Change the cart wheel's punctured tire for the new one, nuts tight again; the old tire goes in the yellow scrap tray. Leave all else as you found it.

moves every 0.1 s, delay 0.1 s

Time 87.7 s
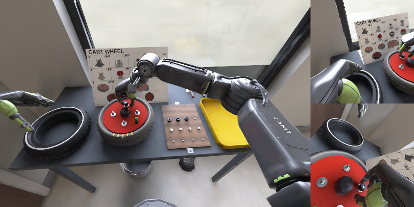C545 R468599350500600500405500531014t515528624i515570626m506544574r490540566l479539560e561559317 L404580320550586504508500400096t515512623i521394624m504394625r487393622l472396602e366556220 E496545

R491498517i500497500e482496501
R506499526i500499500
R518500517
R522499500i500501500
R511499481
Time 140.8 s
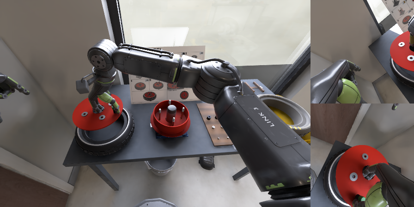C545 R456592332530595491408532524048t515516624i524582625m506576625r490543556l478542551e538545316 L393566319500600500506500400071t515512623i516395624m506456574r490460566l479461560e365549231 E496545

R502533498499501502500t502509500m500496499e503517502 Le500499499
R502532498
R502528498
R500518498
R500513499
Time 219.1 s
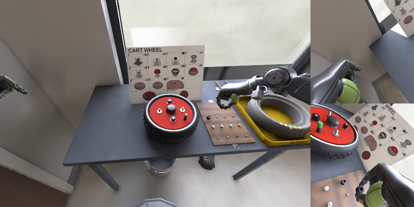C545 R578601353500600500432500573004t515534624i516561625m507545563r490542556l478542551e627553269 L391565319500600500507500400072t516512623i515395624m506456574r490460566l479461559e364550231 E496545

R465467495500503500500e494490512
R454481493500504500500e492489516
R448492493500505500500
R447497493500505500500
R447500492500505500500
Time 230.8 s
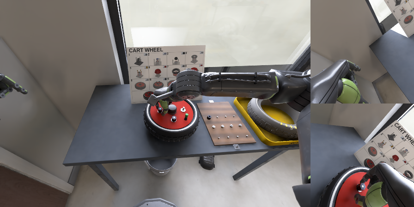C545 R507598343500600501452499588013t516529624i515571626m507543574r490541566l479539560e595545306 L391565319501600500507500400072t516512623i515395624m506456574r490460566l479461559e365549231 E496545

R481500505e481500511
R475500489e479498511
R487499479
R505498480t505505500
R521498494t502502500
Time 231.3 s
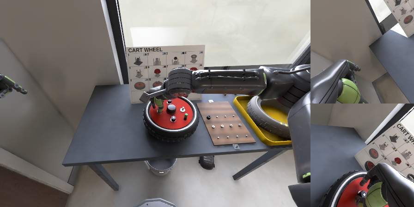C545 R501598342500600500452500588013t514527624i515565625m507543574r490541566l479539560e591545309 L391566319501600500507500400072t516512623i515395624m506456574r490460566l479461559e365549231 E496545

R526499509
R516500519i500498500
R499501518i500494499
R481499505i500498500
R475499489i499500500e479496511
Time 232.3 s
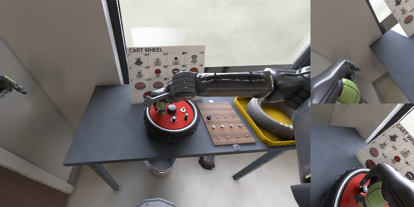C545 R504598341499600500452499587012t515528624i515567626m507543574r490541566l479539560e593545308 L391566319501600500507500400072t516512623i515395624m506456574r490460566l479461559e365549231 E496545

R498500519i501494499e492501505
R481500505e480499511
R475499489i500499500
R487498480
R505498480t505505499
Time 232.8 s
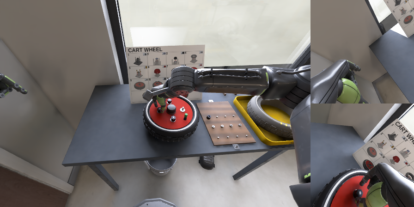C545 R502598345500600500452500588016t511523625i515565625m507543574r490541566l479539560e589545309 L391565319500600500507500400072t516512623i515395624m506456574r490460566l479461559e365549231 E496545

R522499493t502502500
R527499509t500501500
R515500519
R498501518
R481499505e480496511
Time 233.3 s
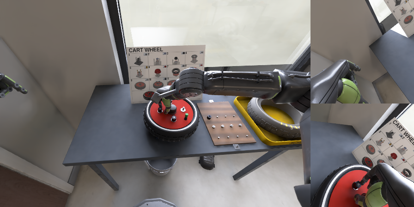C545 R508598346500600500452500588012t515528625i515566626m507543574r490541566l479539560e593546307 L391565319500600500507500400072t516512623i515395624m506456574r490460566l479461559e364549231 E496545

R475499490
R487498480
R504498479t505505499
R521499493
R526500508
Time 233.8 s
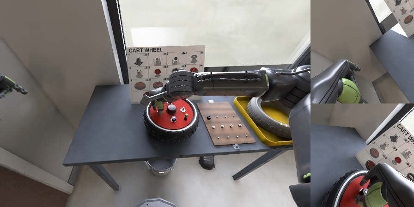C545 R502599341500600500452500588012t515528625i515566626m507543574r490541566l479539560e591545309 L391566319501600500507500400072t516512623i515395624m506456574r490460566l479461559e365550231 E496545

R512500511t500499500
R497501507
R490499501t499500500i500496499
Ri500499499
hold
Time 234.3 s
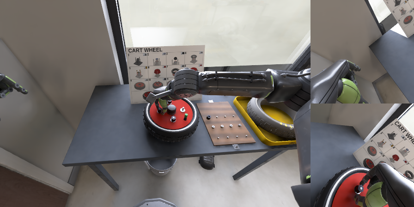C545 R504599344500600500452500588011t515528624i515565625m507543574r490541566l479539560e592546308 L391566319500600500507500400072t516512623i515395624m506456574r490460566l479461559e365549231 E496545

R501499499i500501500
R502500499500498500500
R501500500500487500500t501506499i501495499m499500499l500500499e507497496
R501499500500475500500t500501500i500499500m499500500l500501500
R501498499500470500500t501508498i501493498m500500499r500500499l500500499
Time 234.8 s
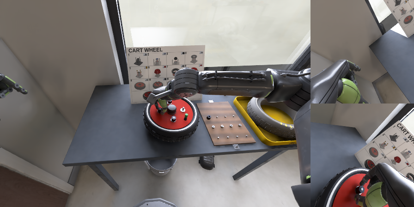C545 R504598344500600500440500580008t515530624i516563625m506543574r490541566l479539559e594545307 L391565319501600500507500400072t516512623i515395624m506456574r490460566l479461559e365549231 E496545

R501498499500469501500t501516495i502484495m500500497r500500497l500500498
R501499500500469501500t503527490i504475490
R501499500500471501500t502525490i504477490m500500497r500500497l501500497
R501499500500481501500t502526489i504477490m500500497r500500497
R500499499500494500500t499519493i499484494m500500497l501501498
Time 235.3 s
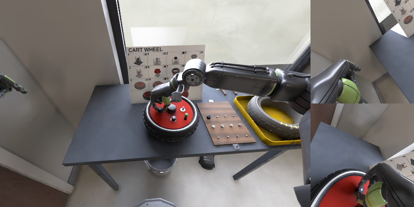C545 R504598344500600500409500541003t517533623i519559624m506543571r490541563l479539557e596548306 L391565319501600500507500400072t516512623i515395624m506456574r490460566l479461559e365549231 E496545

R500499499501509499500t500520492i500483493m500500497r500500497l500501498
R501499500501520499500t502523491i504480492m500500497l500500498
R502499501501527500500t502526489i504478490m500500497r500501497l500500498
R502499501501532500500t503526489m500500497l500501498
R501499500500533500500m500501498r499501498l500501498e490491505
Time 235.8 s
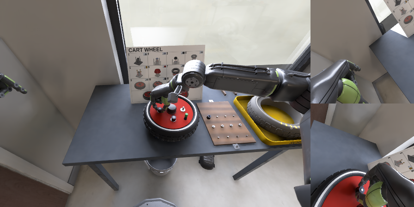C545 R504598344500600500422500562002t515534623i520559624m506544565r491541558l479540553e596546306 L391565319501600500507500400072t516512623i515395624m506456574r490460566l479461559e365549231 E496545

R501499500501533500500t505525489m500501498r499501498
R502499502501531499500t504524490i499478490l500501499
R503499502501528499500
R503498502501523500500
R504499503501517500500t508524490m500501500r500501500e489495505
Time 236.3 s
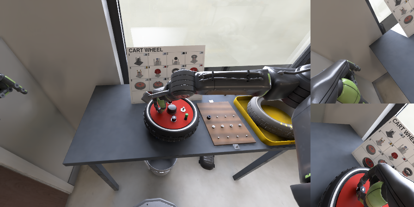C545 R504599343500600499462500593000t513536622i520556624m506545563r490542556l478541551e590544310 L391565319501600500507500400072t516512623i515395624m506456574r490460566l479461559e365549231 E496545

R505499503501510499500t506523490
hold
hold
R506499502501509499500
R506499502501517499500
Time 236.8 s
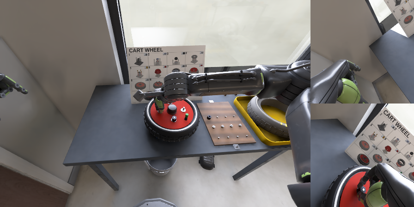C545 R504599344499600500477500597000t511536622i520555624m506545563r490543556l478542551e587543311 L392566319501600500507500400072t516512623i515395624m506456574r490460566l479461559e365549231 E496545

R506499503500519499500
R506498503500517499500
R507498502501511499500
hold
hold
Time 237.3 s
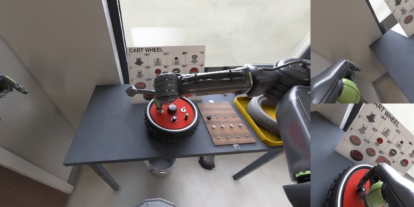C545 R504599344499600500503500600000t509536622i520554624m506545563r490543556l478542551e581543313 L392566319501600500507500400072t516512623i515395624m506456574r490460566l479461559e366549231 E496545

R502499499500500500500
hold
Rt509525490i501480490
hold
hold
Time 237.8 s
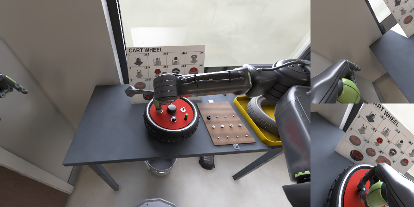C545 R502599343498600500502500600000t509538622i518553623m506545563r490543556l478542551e580543313 L392565319500600500507500400072t516512623i515395624m506456574r490460566l479461559e365549231 E496545

Rt504521491i503482491
Ri503487493
Rt505520490i503488493
Rt505519491i503490494
Rt504509495i502499499m500500502r500499502l500500501
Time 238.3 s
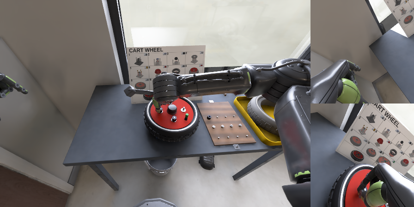C545 R502599343498600500503500600000t512541622i518546620m506545563r490543556l478542551e580543314 L392566319501600500507500400072t516512623i515395624m506456574r490460566l479461559e366549231 E496545

Rt503493500i499515504m500499507r500498507l501498506
Rt502484502i498523506r500498508l501498505
Rt502485502i498524506m500499508l500499503
Rt501490502i496525507r500500504l500500502
Rt501497501i496526506m500499504
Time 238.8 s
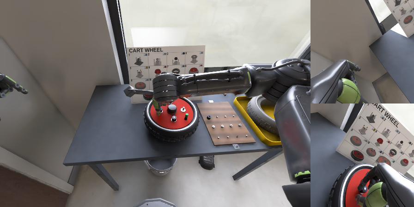C545 R502598343498600500502500600006t513526623i519551621m506544572r490540564l478540556e580543314 L392565319501600500507500400072t516512623i515395624m506456574r490460566l479461559e365549232 E496545

Ri496519503
R502496500t501501500i499502499m500500501l500500502
R503485500500501499500t501502500i500494499
R510477501501499499500t501500500i501494499
R524480503501493499500l501499501
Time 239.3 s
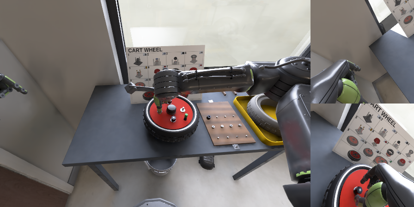C545 R505594344500600500503500600016t515526624i515571626m506543574r490541566l478540559e582541312 L391566319501600500507500400072t516512623i515395624m506456574r490460566l479461559e365550231 E496545

R538487504500488500500t500498500i500501500
R547493506499485500500e551501472
R550498506500483500500t500497500i500503500e551503466
R548499506500483500500
R548499505500483500500t500497500i499503500
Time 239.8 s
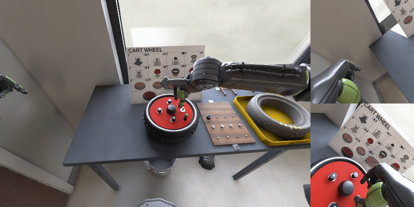C545 R526590347500600500478500598020t515523624i515572626m506544575r490541566l479539560e602541300 L391565319500600500507500400072t516512623i515395624m506456574r490460566l479461559e364549231 E496545

R549499506500483500500i499501500
R549500506500483500500t500497500i499502499
R549499506500483500500
R549501506500483500500t500497500i500503500
R547506506500484500500
